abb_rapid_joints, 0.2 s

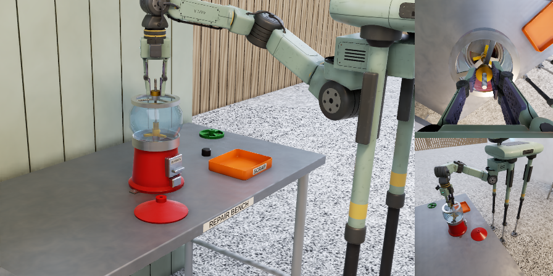R joints 20 114 -81 82 -67 101 110, 718 229 298, 0 0 -100, -70 -72 0, 27. Torso joints 610. Base. Camera -368 1381 645, 58 -76 -30, -79 -62 2
MoveAbsJ [19.8,114.2,-81.5,81.6,-66.9,101.1,110.1], vmax, fine, tool0;
g_MoveTo 27.2;
Set_torso [610.3];
Set_base [0.0,0.0,0.0];

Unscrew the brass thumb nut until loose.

MoveAbsJ [19.2,110.8,-77.8,81.7,-70.6,104.2,82.3], vmax, fine, tool0;
g_MoveTo 0.4;
Set_base [-0.1,-0.1,0.0];
